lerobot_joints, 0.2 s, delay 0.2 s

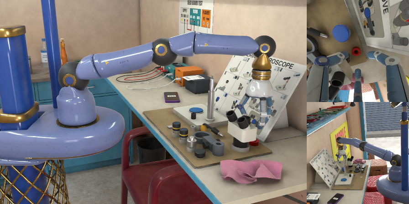R joints 2 68 -21 25 16 88 19, 704 -89 88, 0 -6 -100, 87 -49 3, 54, tips 0 -35 147, 31 17 146, -30 18 147. Torso joints 540. Base. Camera 397 -1118 507, -4 95 -32, 100 4 -1
{"j1.pos": 2.1, "j2.pos": 68.0, "j3.pos": -20.7, "j4.pos": 25.4, "j5.pos": 15.7, "j6.pos": 87.7, "j7.pos": 18.5, "grip.pos": 38, "thumb_x.pos": 0.0, "thumb_y.pos": -34.8, "thumb_z.pos": 146.8, "index_x.pos": 30.5, "index_y.pos": 16.9, "index_z.pos": 146.0, "middle_x.pos": -30.2, "middle_y.pos": 17.6, "middle_z.pos": 146.9, "t1.pos": 540.4, "forward.pos": 0.0, "left.pos": 0.0, "turn_left.pos": 0.0}

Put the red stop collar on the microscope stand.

{"j1.pos": 1.3, "j2.pos": 70.6, "j3.pos": -20.8, "j4.pos": 27.4, "j5.pos": 15.3, "j6.pos": 83.5, "j7.pos": 18.5, "grip.pos": 38, "thumb_x.pos": 0.0, "thumb_y.pos": -35.0, "thumb_z.pos": 147.1, "index_x.pos": 30.8, "index_y.pos": 17.1, "index_z.pos": 146.1, "middle_x.pos": -30.0, "middle_y.pos": 17.0, "middle_z.pos": 147.0, "t1.pos": 540.5, "forward.pos": 0.1, "left.pos": 0.1, "turn_left.pos": 0.0}
